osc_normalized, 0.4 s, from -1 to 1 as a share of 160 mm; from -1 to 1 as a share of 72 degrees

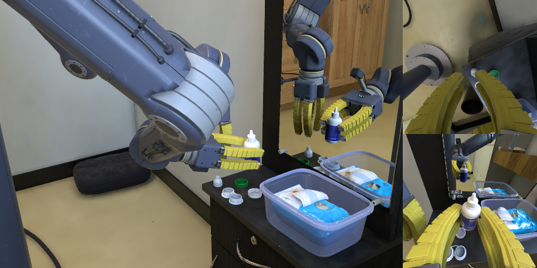R 584 -15 124, 96 5 -28, 6 -100 0, 32. L 523 100 70, 0 0 -100, 99 -15 0, 25. Camera 199 -868 568, 27 88 -39, 95 -31 -3

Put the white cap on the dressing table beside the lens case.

[0.315, 0.129, -0.205, 0.000, -0.004, -0.009, 1.00, -0.169, 0.272, 0.241, 0.004, 0.000, 0.000, 0.09]
